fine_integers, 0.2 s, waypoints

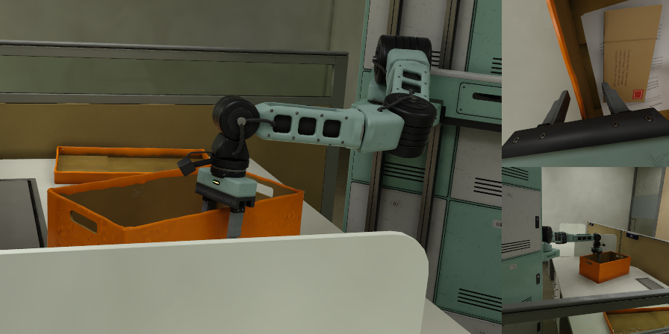R 844 -250 112, 10 -4 -99, -36 -93 0, 60. Camera 2017 366 596, -87 -42 -25, -45 89 7
84404,-25006,11176,30684,-5682,1597,5976

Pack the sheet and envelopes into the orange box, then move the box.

84301,-24962,12354,30690,-5675,1605,5976
